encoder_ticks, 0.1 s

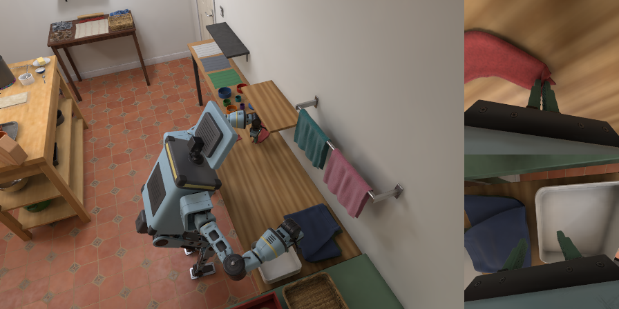R joints 115 83 -72 101 -92 91 -83, 477 -514 891, 15 0 -99, -97 -18 -14, 60. L joints 111 42 -79 61 81 -88 -28, 642 384 774, 0 0 -100, -72 -70 0, 6. Torso joints 316. Base. Camera 17 -1094 2349, 19 65 -73, 94 -33 -4
3351,2991,1224,3197,1001,3086,1109,60,3308,2524,1149,2739,2966,1049,1733,6,316,0,0,2048

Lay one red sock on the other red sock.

3351,2990,1224,3196,1000,3087,1109,60,3304,2527,1148,2743,2964,1053,1734,1,316,0,0,2048
